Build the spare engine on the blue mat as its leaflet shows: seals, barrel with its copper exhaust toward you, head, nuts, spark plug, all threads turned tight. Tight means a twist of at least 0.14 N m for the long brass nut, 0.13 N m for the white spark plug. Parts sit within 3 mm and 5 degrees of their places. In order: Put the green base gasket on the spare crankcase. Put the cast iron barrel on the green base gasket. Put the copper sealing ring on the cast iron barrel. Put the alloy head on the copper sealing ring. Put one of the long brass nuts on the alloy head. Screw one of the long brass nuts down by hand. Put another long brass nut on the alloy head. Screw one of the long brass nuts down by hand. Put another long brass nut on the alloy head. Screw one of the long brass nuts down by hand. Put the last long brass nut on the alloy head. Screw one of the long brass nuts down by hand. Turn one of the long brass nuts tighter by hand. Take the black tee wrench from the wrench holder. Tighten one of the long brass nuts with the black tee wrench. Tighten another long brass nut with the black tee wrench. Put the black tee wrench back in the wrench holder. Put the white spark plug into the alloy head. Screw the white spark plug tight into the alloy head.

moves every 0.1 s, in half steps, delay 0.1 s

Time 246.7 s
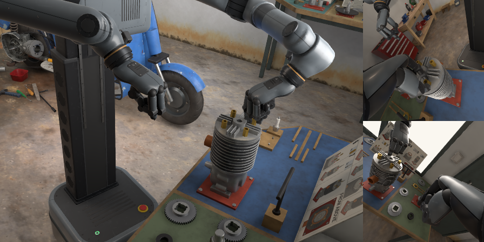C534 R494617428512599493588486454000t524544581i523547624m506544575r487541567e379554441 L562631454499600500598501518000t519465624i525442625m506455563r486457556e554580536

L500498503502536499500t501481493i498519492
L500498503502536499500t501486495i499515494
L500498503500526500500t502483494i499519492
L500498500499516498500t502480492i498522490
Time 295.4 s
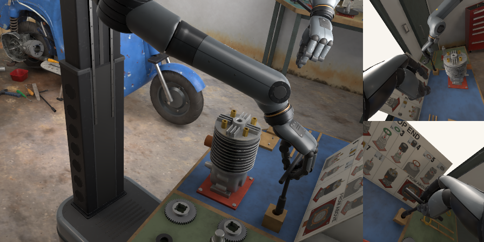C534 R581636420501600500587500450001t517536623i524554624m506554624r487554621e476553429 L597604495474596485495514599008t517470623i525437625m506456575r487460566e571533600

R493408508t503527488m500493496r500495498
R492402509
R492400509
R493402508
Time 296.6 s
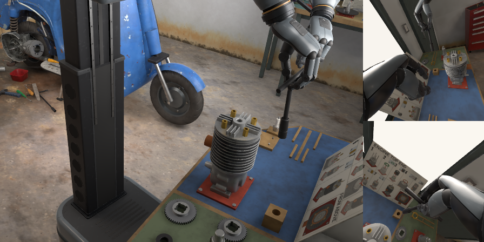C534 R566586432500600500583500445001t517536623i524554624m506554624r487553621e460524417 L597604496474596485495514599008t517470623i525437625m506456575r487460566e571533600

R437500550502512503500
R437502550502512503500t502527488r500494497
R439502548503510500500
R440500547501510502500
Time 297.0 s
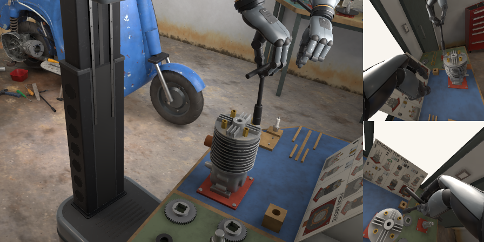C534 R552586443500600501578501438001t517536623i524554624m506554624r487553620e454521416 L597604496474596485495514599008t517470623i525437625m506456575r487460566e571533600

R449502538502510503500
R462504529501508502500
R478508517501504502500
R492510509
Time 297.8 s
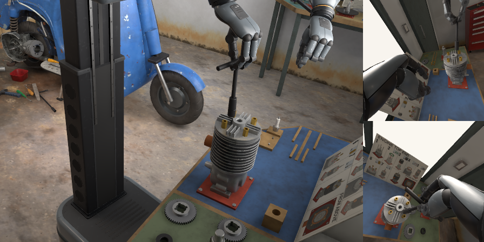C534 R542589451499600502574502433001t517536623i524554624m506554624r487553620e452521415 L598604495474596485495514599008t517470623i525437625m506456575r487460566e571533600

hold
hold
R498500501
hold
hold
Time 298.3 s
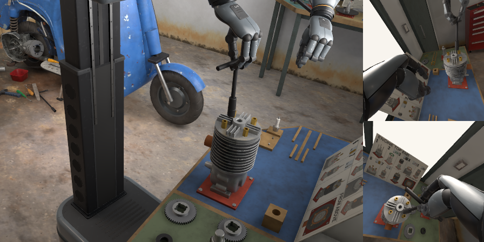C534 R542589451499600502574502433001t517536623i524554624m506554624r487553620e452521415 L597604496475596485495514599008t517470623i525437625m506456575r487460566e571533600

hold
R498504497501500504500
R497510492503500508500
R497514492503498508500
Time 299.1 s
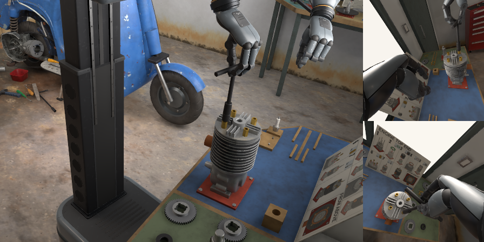C534 R541592449493600505574509434001t517536623i524554624m506554624r487553620e452523415 L597604495475596485495514599008t517470623i525437625m506456575r487460566e571533600

R498498501
hold
R498498501
R497500502
R497502500
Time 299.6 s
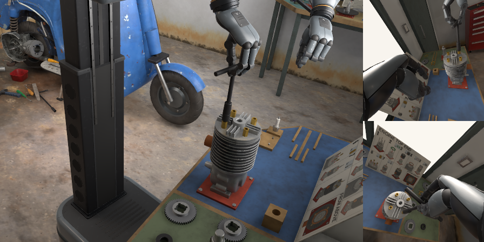C534 R541592450493600505574509434001t517536623i524554624m506554624r487553620e452523415 L597604495475596485495514599008t517470623i525437625m506456575r487460566e571533600

R497504500
hold
R500502500
hold
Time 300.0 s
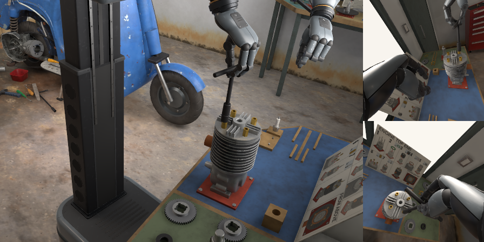C534 R541593449493600505574509434001t517536623i524554624m506554624r487553620e452523415 L597604496475596485495514599008t517470623i525437625m506456575r487460566e571533600

R501502502
R500502503
R498504501
R500498500
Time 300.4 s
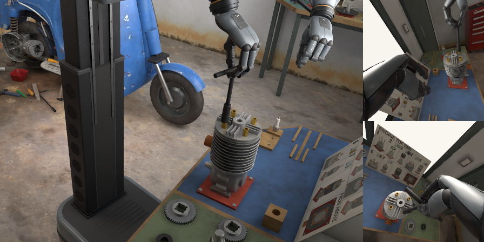C534 R541593450493600505574508434001t517536623i524554624m506554624r487553620e452523415 L597604496475596485495514599008t517470623i525437625m506456575r487460566e571533600

hold
hold
hold
hold
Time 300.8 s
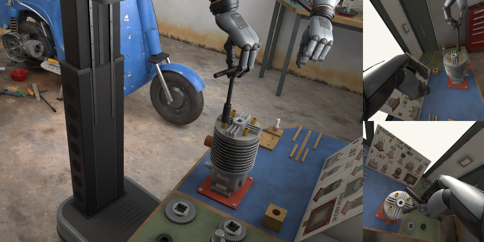C534 R541593450493600505574509434001t517536623i524554624m506554624r487553620e452523415 L597604496475596485495514599008t517470623i525437625m506456575r487460566e571533600

hold
hold
R497500500
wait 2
R498502501
Rt501526489i499484492m500494498
hold
R500500500498504501500
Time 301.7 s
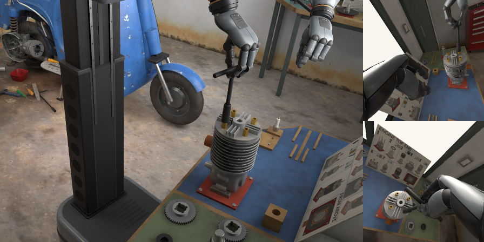C534 R540593450493600505574509434001t517536623i524553624m506554624r487553620e452523415 L597604496475596485495514599008t517470623i525437625m506456575r487460566e571533600

R500500500498510501500
R500500500500514500500
R500500500500516500500
R500500500500516500500
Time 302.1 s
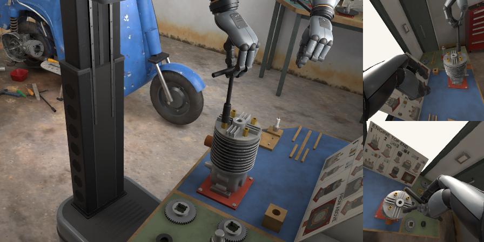C534 R540593450493600505567508427001t517536623i524553624m506554624r487553620e454523416 L597604496475596485495514599008t517470623i525437625m506456575r487460566e571533600

R500500500500516500500
R502500499500516500500
R502500499500516500500
R500500500500516500500
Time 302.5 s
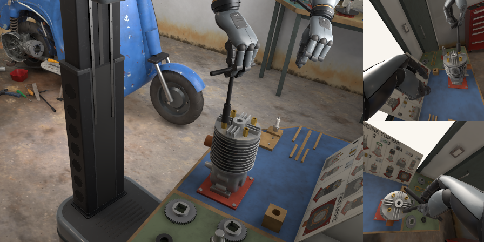C534 R541593449494600506558508419001t517536623i524553624m506554624r487553620e457523417 L597604496475596485495514599008t517470623i525437625m506456575r487460566e571533600

R498500501500516500500
R500500500500516500500
R500502500500516500500
R500500500500514500500
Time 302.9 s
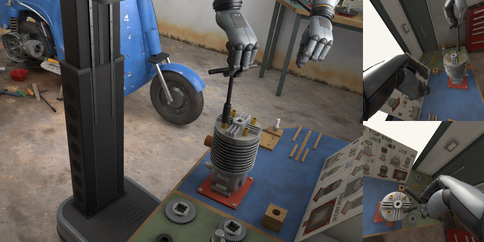C534 R541593449494600506547508412001t517536623i524553624m506554624r487553620e460524418 L597604496475596485495514599008t517470623i525437625m506456575r487460566e571533600

R500500500500514500500
R499500498500516500500
R499500498500516500500
R500500500500516500500i499485493r500493496
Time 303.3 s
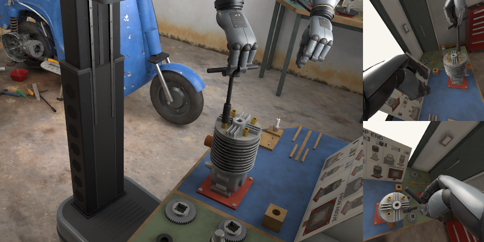C534 R541593449495600507537508407001t517536623i524553624m506554624r487553620e462524418 L597604496475596485495514599008t517470623i525437625m506456575r487460566e571533600

R500500500500516500500
R500500500500516500500
R500500500500516500500
R500502500500516500500r500494497
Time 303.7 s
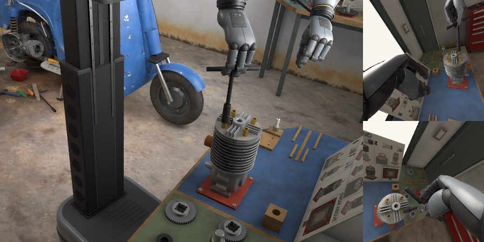C534 R541593449496600507525508404001t517536623i524553624m506554624r487553620e464525419 L597604496475596485495514599008t517470623i525437625m506456575r487460566e571533600

R500500500500516500500
R500500500500516500500
R500500500500516500500
R500500500500516500500
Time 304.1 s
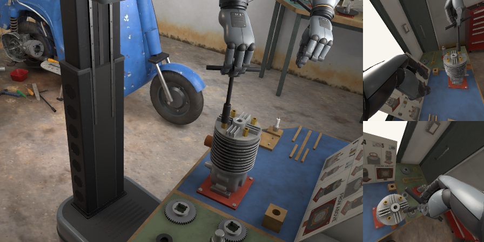C534 R541593449497600508513508401001t517536623i524553624m506554624r487553620e467526420 L597604496475596485495514599008t517470623i525437625m506456575r487460566e571533600

R499502498500516500500
R499500498500516500500
R500500500500516500500
R500502500500516500500
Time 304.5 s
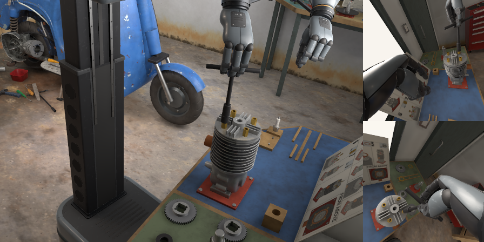C534 R541593449498600508501508400001t517536623i524553624m506554624r487553620e469526421 L597604496475596485495514599008t517470623i525437625m506456575r487460566e571533600

R500502500500516500500
R500500500500514500500
R500500500500514500500
R499500498500516500500
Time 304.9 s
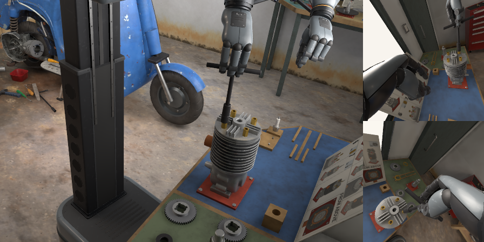C534 R541593449499600508489508401001t517536623i524553624m506554624r487553620e471527422 L597604496475596485495514599008t517470623i525437625m506456575r487460566e571533600

R499500498500516500500
R500502500500516500500
R500502500500516500500
R500500500500512500500
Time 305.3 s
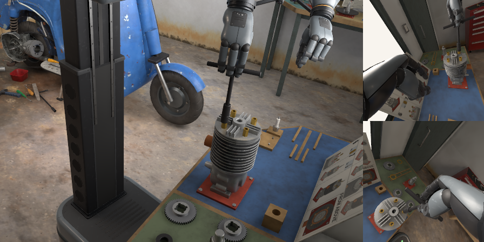C534 R541593449500600508477508403001t517536623i524553624m506554624r487553620e472528423 L597604496475596485495514599008t517470623i525437625m506456575r487460566e571533600

hold
hold
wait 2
R500500500500498500500
R501500502500496500500
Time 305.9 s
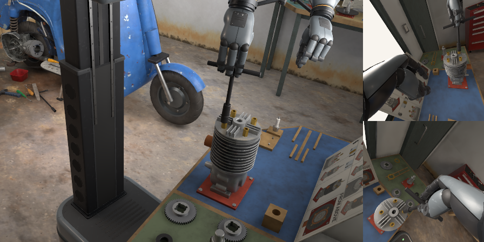C534 R541593449500600508475508403001t517536623i524553624m506554624r487553620e473528423 L597604496475596485495514599008t517470623i525437625m506456575r487460566e571533600

R501500502499496498500
R500500500499496498500
R500500500
hold
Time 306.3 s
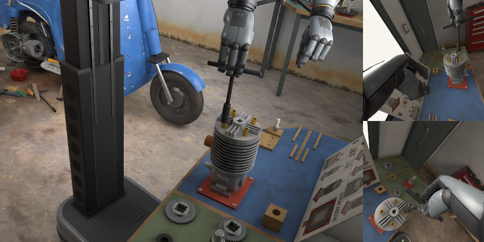C534 R541593449501600508478508403001t517536623i524553624m506554624r487553620e473528423 L597604496475596485495514599008t517470623i525437625m506456575r487460566e571533600

R501500502
hold
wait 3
R501498502
hold
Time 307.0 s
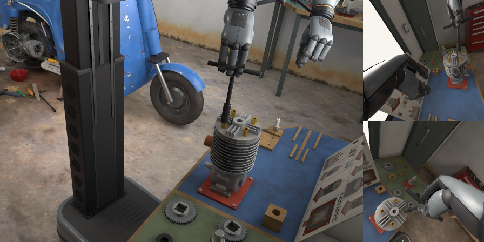C534 R541593449500600508478508403001t517536623i524553624m506554624r487553620e473528424 L597604496475596485495514599008t517470623i525437625m506456575r487460566e571533600

R501500502
hold
R498500501
hold
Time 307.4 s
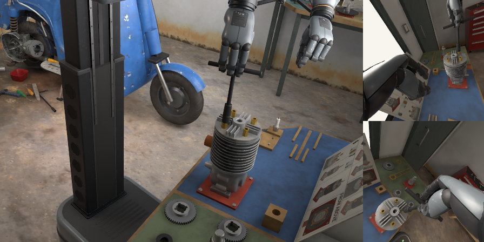C534 R541593449501600508478508403001t517536623i524553624m506554624r487553620e473528424 L597604496475596485495514599008t517470623i525437625m506456575r487460566e571533600

hold
hold
R501500502t502526489i499486494m500493497r500495497
hold
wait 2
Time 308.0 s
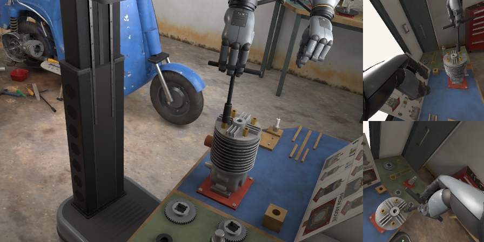C534 R541593450501600508478508403001t517536623i524553624m506554625r487553619e473528424 L597604496475596485495514599008t517470623i525437625m506456575r487460566e571533600

hold
R500498500
R500496500e501488502
R503496498504500502500e502480503
R507496492506498505500e502484503
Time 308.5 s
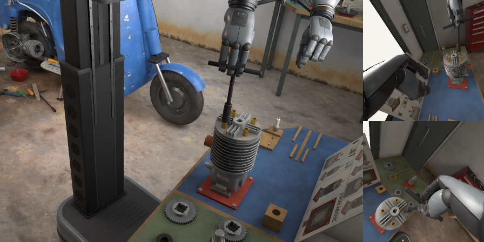C534 R542593449500600509478509403001t517536623i524553624m506554625r487553619e473526424 L597604496475596485495514599008t517470623i525437625m506456575r487460566e571533600

R509498488508498507500e501492502
R510498490508500507500e505498504
R510498490506500505500e504504502
R507498492506500505500
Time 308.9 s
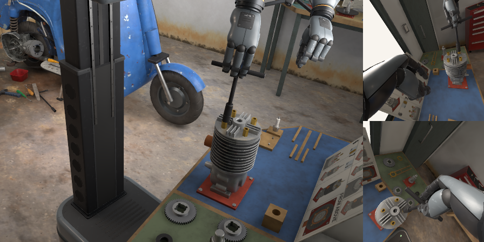C534 R544593447495599514478513403001t517536623i524553624m506554625r487553619e474526425 L597604495475596485495514599008t517470623i525437625m506456575r487460566e571533600

R504498495
hold
hold
R498498501
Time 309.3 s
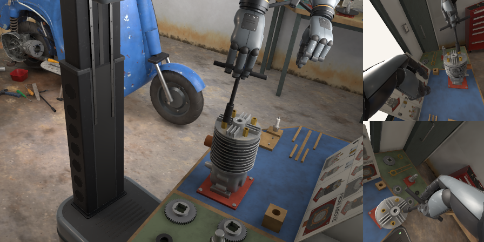C534 R544593447494598516478514404001t517536623i524553624m506554625r487553619e475526425 L597604496475596485495514599008t517470623i525437625m506456575r487460566e571533600

Ri499485493m500492496r500495498
hold
R500500500
R499502498
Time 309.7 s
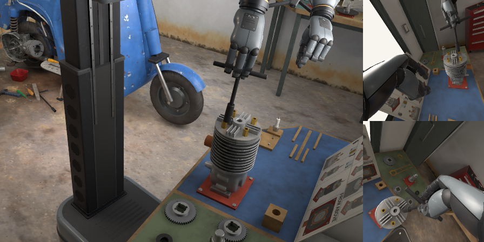C534 R544593447494599516478514404001t517536623i524553624m506554625r487554620e475526425 L597604496474596485495514599008t517470623i525437625m506456575r487460566e571533600

R497504500
R497504500
hold
hold
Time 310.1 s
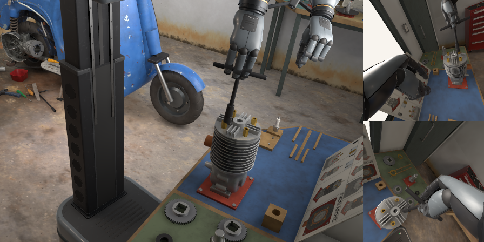C534 R544593447494599516478514404001t517536623i524553624m506554624r487554620e474526425 L597604496475596485495514599008t517470623i525437625m506456575r487460566e571533600

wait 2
R497500500
hold
R498500501
R498500501
hold
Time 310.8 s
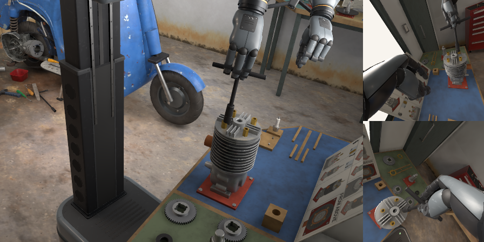C534 R544593447494599516478514404001t517536623i524553624m506554624r487554620e474526425 L597604496475596485495514599008t517470623i525437625m506456575r487460566e571533600

R497500500
R496500501
hold
R498498501
hold
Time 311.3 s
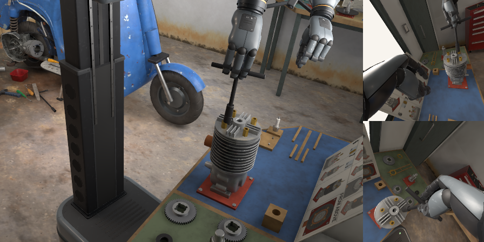C534 R543593447494599516478514404000t517537623i524553624m506554624r487554620e474526424 L597604496475596485495514599008t517470623i525437625m506456575r487460566e571533600

R498500501
hold
R497500500
hold
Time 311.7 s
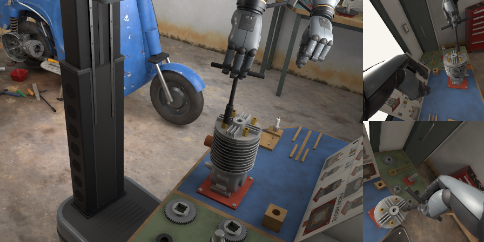C534 R543593447494599516478514404000t517537623i524553624m506554624r487554620e474526424 L597604496475596485495514599008t517470623i525437625m506456575r487460566e571533600

hold
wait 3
R500496500
R498492501
R492490506498500497500
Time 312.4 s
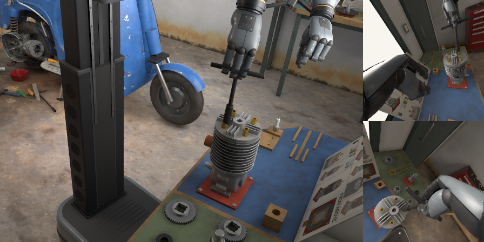C534 R543593447494598516478514404000t517537623i524553624m506554624r487554620e474526424 L597604496475596485495514599008t517470623i525437625m506456575r487460566e571533600

R484492509496500495500e493484498
R488496507e493486498
Re501494502
R498502501t502525489i499487494r500494497
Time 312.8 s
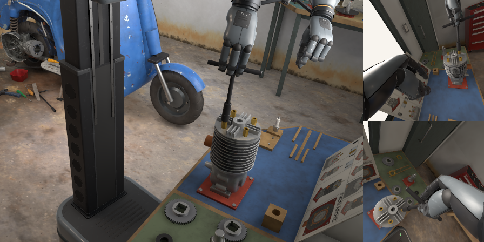C534 R541592448496599514478513403000t517537623i524553624m506554624r487554620e472524424 L597604496475596485495514599008t517470623i525437625m506456575r487460566e571533600

R501506502e501492502
Re501492502
hold
hold
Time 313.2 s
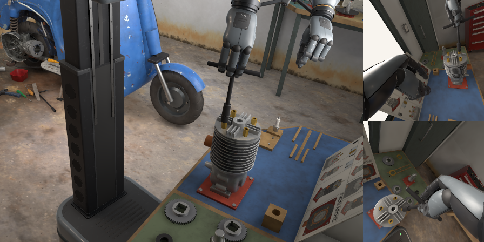C534 R541593448496599515478513403000t517537623i524553624m506554624r487554620e473523424 L598604495474596485495514599008t517470623i525437625m506456575r487460566e571533600

hold
hold
hold
hold
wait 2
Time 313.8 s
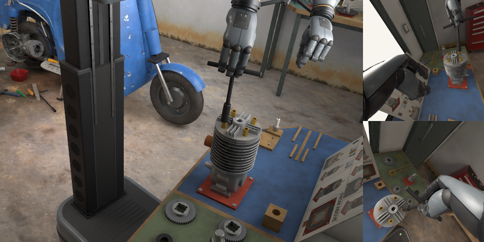C534 R541593448496599515478513403000t517537623i524553624m506554624r487554620e473523424 L597604496474596485495514599008t517470623i525437625m506456575r487460566e571533600

R499500498
hold
R500500500
R498502501
R498502501
R500498500
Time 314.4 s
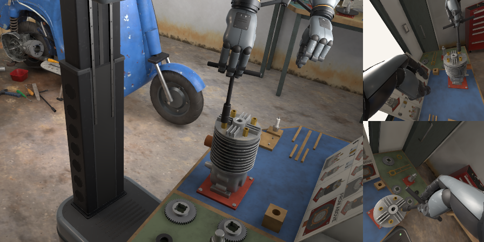C534 R541593448496599514478513403000t517537623i524553624m506554624r487554620e473523424 L597604496475596485495514599008t517470623i525437625m506456575r487460566e571533600

hold
hold
hold
hold
hold
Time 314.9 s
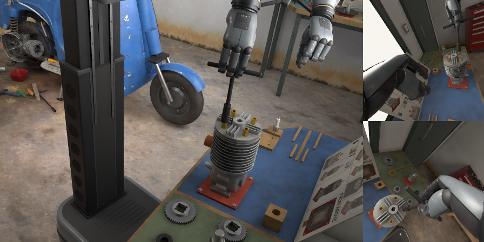C534 R541593448496599514478513403000t517537623i524553624m506554624r487554620e473523424 L597604496475596485495514599008t517470623i525437625m506456575r487460566e571533600

hold
hold
hold
hold
Rm500491495
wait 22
Rt501524490r500494497
hold
hold
hold
hold
hold
hold
hold
hold
hold
hold
hold
hold
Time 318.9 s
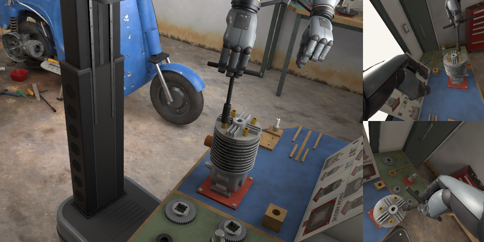C534 R541593448496599514478513403000t517537623i524553624m506554624r487554620e473523424 L597604496475596485495514599008t517470623i525437625m506456575r487460566e571533600

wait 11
R498496501
R498494501i499488495
R502494509496500501500
R503496518490500503500
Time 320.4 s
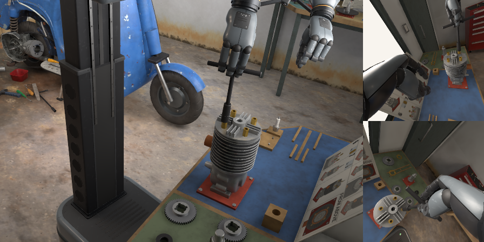C534 R541593449495599513478512403000t517537623i524553624m506554624r487554620e474523425 L597604495475596485495514599008t517470623i525437625m506456575r487460566e571533600

R506498525485500504500
R509500528484500505500e538486531
R510502530482500506500e544482539
R509502528483500508500e543486540
